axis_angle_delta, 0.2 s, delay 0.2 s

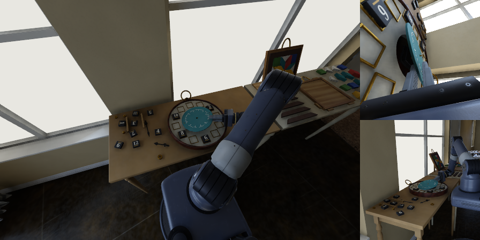R 412 -200 82, 47 85 -24, 13 21 97, 13. Base. Camera 10 130 734, 56 -18 -81, -30 -95 0

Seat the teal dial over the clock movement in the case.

position: -0.1 -0.3 0.1; rotation: -0.53 -0.83 0.17 0.1; gripper: 0.0
base: 0.0 0.0 0.0
